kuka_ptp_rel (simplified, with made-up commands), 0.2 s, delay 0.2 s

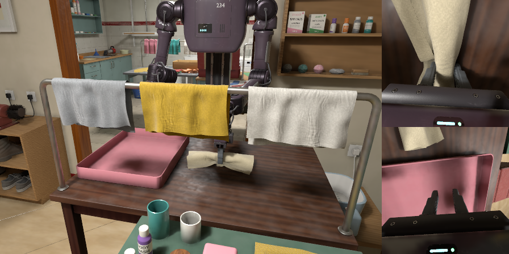R joints -3 14 -15 109 -40 -80 -32, 456 -140 142, 34 0 -94, 94 0 34, 29. L joints 0 2 -20 83 -10 -82 -60, 420 94 13, 1 0 -100, -100 0 -1, 35. Torso joints 890. Base. Camera 1380 200 510, -91 -22 -35, -24 97 0

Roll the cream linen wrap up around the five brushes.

L: PTP_REL {A1 0.15, A2 0.00, A3 -0.15, A4 -0.14, A5 0.05, A6 -0.13, A7 0.09}
L: GRIP(21.8)
